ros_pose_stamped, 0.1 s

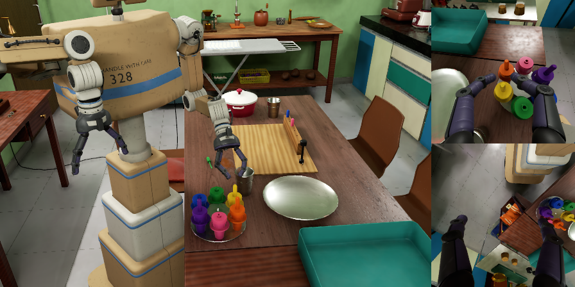R 309 -269 361, 0 0 -100, 0 100 0, 126, tips 0 -74 146, 0 74 147. L 419 132 182, 69 -36 -62, -46 -89 0, 26, tips 0 22 146, 0 -21 146. Base. Camera 1178 -628 882, -65 59 -48, 68 74 -2
right_pose: {position: {x: 0.3090, y: -0.2693, z: 0.3607}, orientation: {x: 0.000, y: -1.000, z: -0.001, w: 0.001}}
right_gripper: {position: 0.1261}
right_thumb: {thumb_x: 0.0000, thumb_y: -0.0744, thumb_z: 0.1461}
right_index: {index_x: 0.0000, index_y: 0.0736, index_z: 0.1467}
left_pose: {position: {x: 0.4193, y: 0.1325, z: 0.1817}, orientation: {x: 0.875, y: -0.215, z: 0.420, w: 0.104}}
left_gripper: {position: 0.0257}
left_thumb: {thumb_x: 0.0000, thumb_y: 0.0216, thumb_z: 0.1458}
left_index: {index_x: 0.0000, index_y: -0.0207, index_z: 0.1460}
base: {forward: 0.0000, left: 0.0000, turn_left: 0.000}

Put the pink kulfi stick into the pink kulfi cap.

left_pose: {position: {x: 0.4235, y: 0.1899, z: 0.1805}, orientation: {x: 0.887, y: -0.151, z: 0.430, w: 0.071}}
left_index: {index_x: 0.0000, index_y: -0.0208, index_z: 0.1460}
